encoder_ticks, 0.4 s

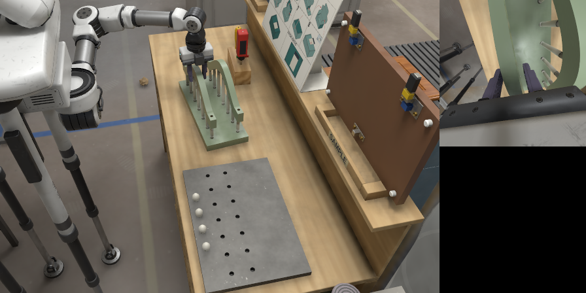R joints -88 103 80 111 75 94 59, 626 231 189, 0 0 -100, 99 11 0, 40. Torso joints 632. Camera 448 -966 1079, 15 68 -72, 98 -21 0
1044,3217,2963,3313,2899,3120,2721,40,632

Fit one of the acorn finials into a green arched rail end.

1048,3249,2919,3285,2855,3155,2729,40,632
